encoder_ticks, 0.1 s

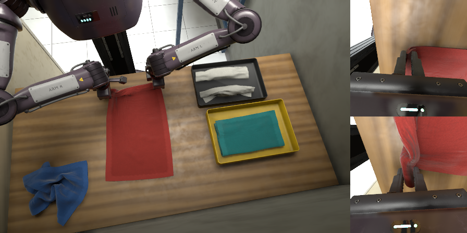R joints 75 22 -123 124 -63 -25 108, 189 -76 37, -14 1 -99, 98 -17 -14, 19. L joints 78 38 -125 127 -61 -25 -106, 211 145 37, -14 1 -99, 98 -17 -14, 10. Torso joints 804. Base. Camera 701 29 1012, -30 14 -94, 32 95 3
2905,2299,653,3464,1336,1765,3275,19,2934,2477,626,3494,1356,1769,846,10,804,0,0,2048

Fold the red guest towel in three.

2904,2300,653,3464,1338,1766,3272,42,2935,2478,626,3493,1355,1772,845,42,804,0,0,2048
